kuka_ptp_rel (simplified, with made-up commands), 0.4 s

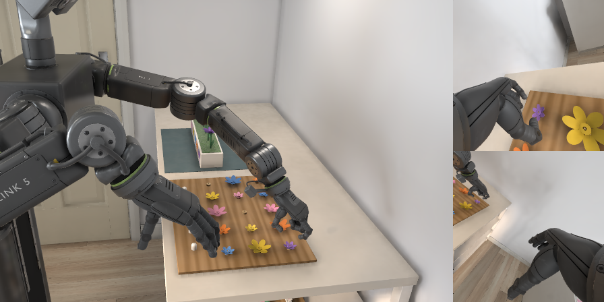R joints -63 71 91 126 88 -81 18, 360 -441 286, 0 0 -100, 100 0 0, 81, tips 13 -10 103, 18 89 104, 3 90 105, -11 90 102, -24 88 86. L joints 82 -3 -108 51 77 -38 30, 630 -112 46, 0 1 -100, -81 58 1, 26, tips 13 -13 91, 13 -66 92, 5 -36 62, -8 -34 55, -18 -33 50. Torso joints 723. Base. Camera 376 -924 661, 9 90 -42, 100 -8 4

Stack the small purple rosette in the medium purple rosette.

R: PTP_REL {A1 -0.05, A2 -0.05, A3 -0.09, A4 0.04, A5 -0.07, A6 0.12, A7 -0.01}
L: PTP_REL {A1 -2.43, A2 -0.51, A3 2.38, A4 -2.17, A5 -1.91, A6 -0.25, A7 -1.77}
L: GRIP(21.9)
L: SET_thumb({thumb_x 0.0, thumb_y -2.8, thumb_z -0.1})
L: SET_index({index_x 0.1, index_y 2.3, index_z -0.2})
